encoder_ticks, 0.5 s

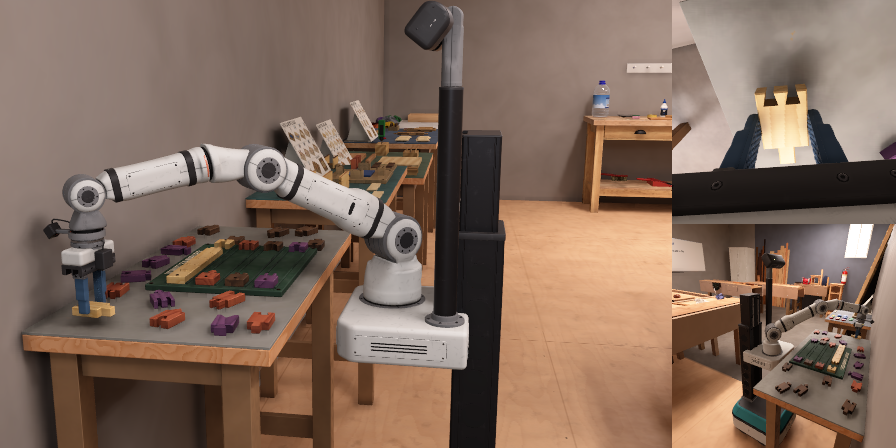R joints -40 56 44 0 81 47, 612 469 42, 0 0 -100, -11 -99 0, 43. Torso joints 388. Base. Camera -129 1768 505, 18 -96 -21, -98 -18 0
1588,2685,2544,2046,2964,2580,43,388,0,0,2048

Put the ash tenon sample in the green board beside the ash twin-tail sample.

1667,2492,2842,2046,2858,2274,34,388,0,0,2048
